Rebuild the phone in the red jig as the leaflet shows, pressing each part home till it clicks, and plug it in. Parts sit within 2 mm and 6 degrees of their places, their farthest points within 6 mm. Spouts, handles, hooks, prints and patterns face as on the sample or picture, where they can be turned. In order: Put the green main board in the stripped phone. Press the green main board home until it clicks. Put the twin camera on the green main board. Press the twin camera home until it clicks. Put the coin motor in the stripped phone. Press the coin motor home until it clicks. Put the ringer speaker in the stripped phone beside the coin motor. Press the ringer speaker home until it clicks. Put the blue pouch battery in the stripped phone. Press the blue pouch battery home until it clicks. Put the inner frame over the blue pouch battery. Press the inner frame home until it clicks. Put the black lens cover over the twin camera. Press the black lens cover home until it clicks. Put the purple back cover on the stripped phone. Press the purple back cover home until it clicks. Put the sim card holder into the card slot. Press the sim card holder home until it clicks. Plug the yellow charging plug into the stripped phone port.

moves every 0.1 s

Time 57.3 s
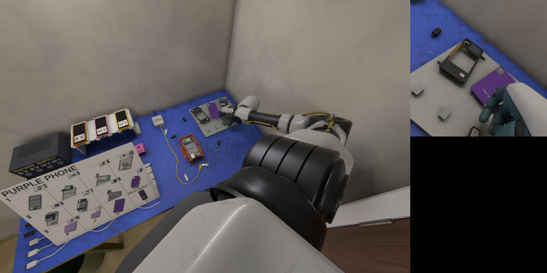C555 R529671392493600495441500581012t518528606i518566607m507543574r490540566l479539559e585588313 E453555

R500508502
R499506501
R499504499
R499502499
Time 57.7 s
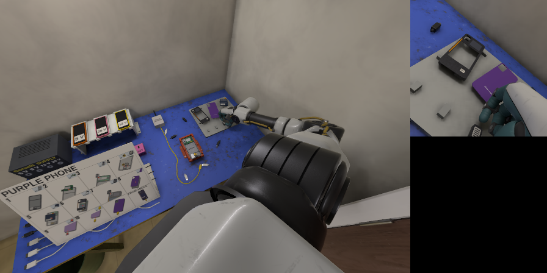C555 R529674393493600495441500581012t518528606i518566607m507543574r490540566l479539559e582593311 E453555

hold
R499499499
hold
hold
Rt500505500i500495500
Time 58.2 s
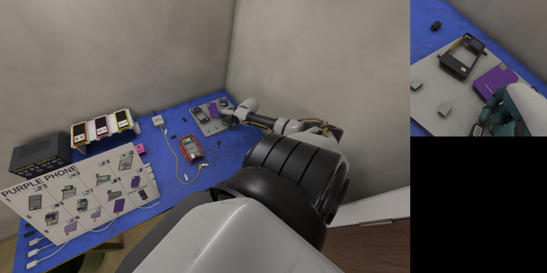C555 R529675393493600495442500581012t518528606i518566607m507543574r490540566l479539559e582593311 E453555

hold
hold
Ri501495500
Rt500498499i501498499
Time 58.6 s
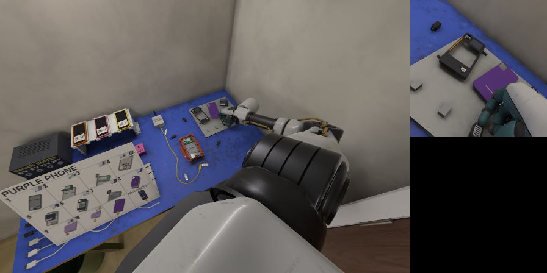C555 R529674393493600495441500581006t518531607i518562608m507543574r490540566l479539559e582593311 E453555

Rt500501499i501496498m500500498r500501498l500500498
Rt500504498i500496497m500500497r500500497l501500497
Rm500500497
Rt501506498i501495498m500500497r500500497l501501497
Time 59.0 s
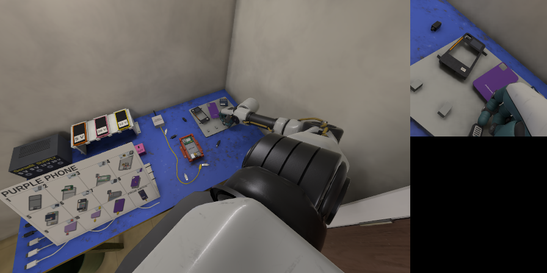C555 R529674393493600495442500581006t518531606i518562607m507543571r490540563l479539557e582593311 E453555

Rm500500497r500500497
Ri501494498m500500497l500500498
Rm500500497r500500497l500500498
hold
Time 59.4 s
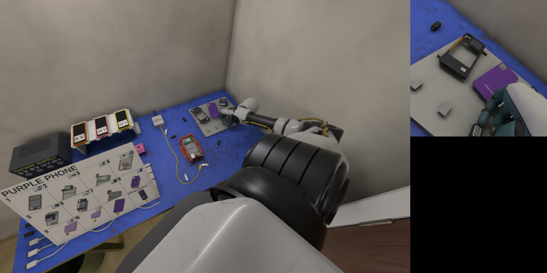C555 R529674393493600495442500581006t518531606i518562608m507543567r490540560l479540554e582593311 E453555

R499498499m500500497r500501497l500501498
R499493499
R499486499
R498476497500501500500t500505497m500501498r499501498l500501498
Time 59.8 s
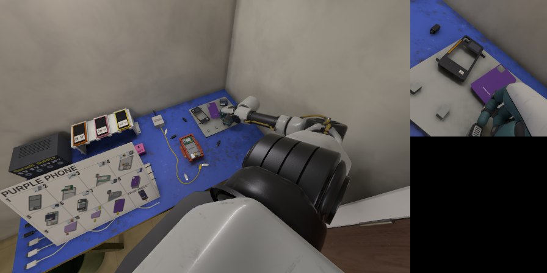C555 R529671393493600495442500581006t518531607i518562608m507543565r491541558l479541552e583591312 E453555

R495470493
R490473485500502500500
R485481479500502500500m500501499r500502499
R483486475500503500500
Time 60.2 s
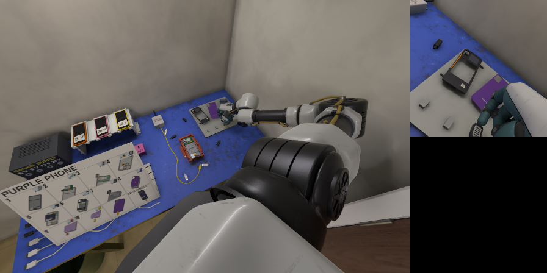C555 R525662387493600496444500583007t518531607i518562608m507545563r490543556l478541551e588576317 E453555

R478490469499503500500
R472495459499504500500
R469498454499505500500
R468498453500505500500
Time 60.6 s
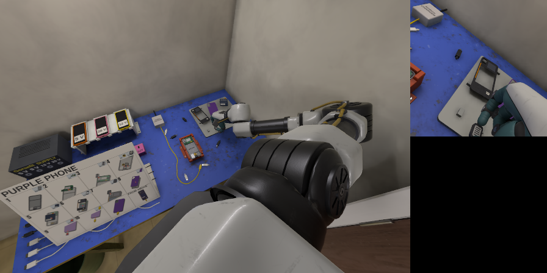C555 R516661374493600495448500585007t518531607i518562608m507545563r490543556l478541551e591576313 E453555

R467498453499505500500
R467499454499505500500
R468500456499504500500
R469501458499504500500
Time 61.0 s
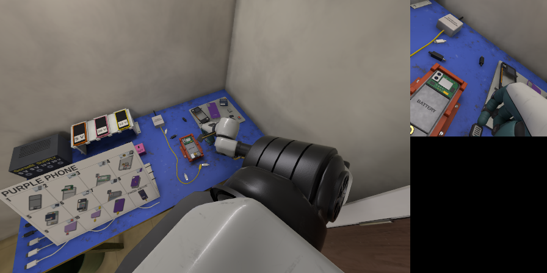C555 R503661355493600495454501589007t518531607i518562608m507545563r490543556l478541551e585604291 E453555

R472504463499504499500
R477510469499503499500
R483515478500502500500
R491516488500501500500
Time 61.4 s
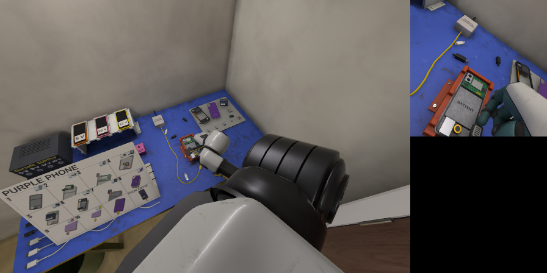C555 R495664343493600495458502591007t518531607i518562608m507545563r490543556l478541551e567622269 E453555

R496512496500501500500
R499506499
hold
hold
hold
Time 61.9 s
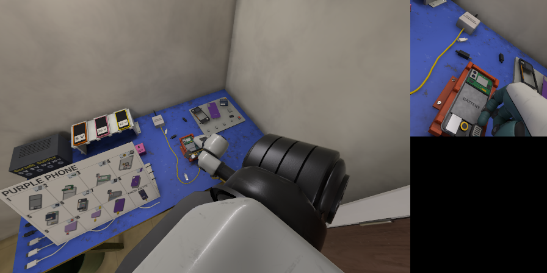C555 R494668342493600495459501591007t518531607i518562608m507545563r490543556l478541551e564624265 E453555

hold
R499499500
R499499501
hold
hold
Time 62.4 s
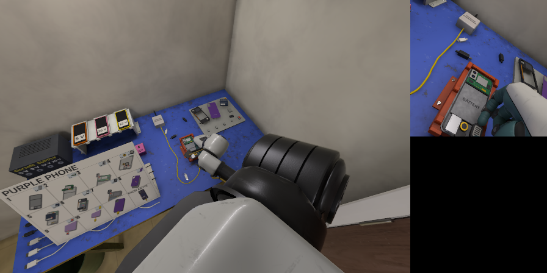C555 R494668342493600495459502591007t518531607i518562608m507545563r490543556l478541551e564624266 E453555

hold
R498502499501498500500
R498504499502497501500
R499505499
R499504500
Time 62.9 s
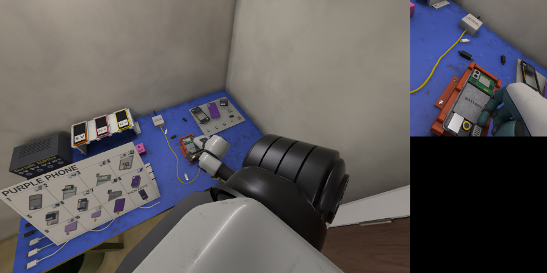C555 R494669342492600497456500590007t518531607i518562608m507545563r490543556l478541551e565623265 E453555

R499502500500499500500
hold
hold
Rt500503499i501495498
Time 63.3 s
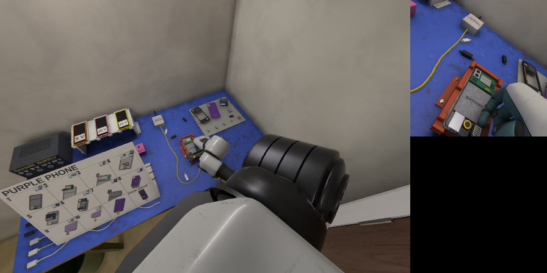C555 R494670342492600497455499590007t518531606i518562608m507545563r490543556l478541551e565623265 E453555

Rt500501499i500498499
Rt500499500i500501500
Rt500497500i500503500
hold
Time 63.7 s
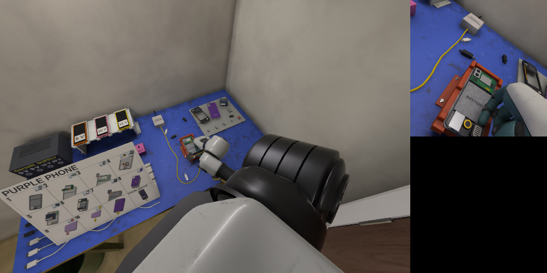C555 R494670342492600497455500590008t518530606i518563608m507545563r490543556l478541551e565623265 E453555

Rt500499500m500499502r500499501l500499501
Rm500499506r500499502l501497503
R498497500t499501500m500498507r500498506l500499504
R498495500m500499507r500499504l500499503
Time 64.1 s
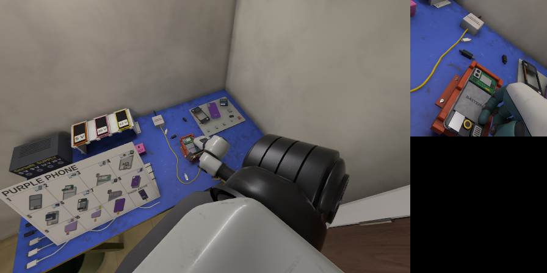C555 R494670342492600497455500590010t518529606i518565608m507543569r490541559l478539554e565623265 E453555

R498493500m500500506r500499507l500501504
R499493499r500499505l501499504
R501495495498500500500
R503498491497500499500m500500501r500500502l501499502
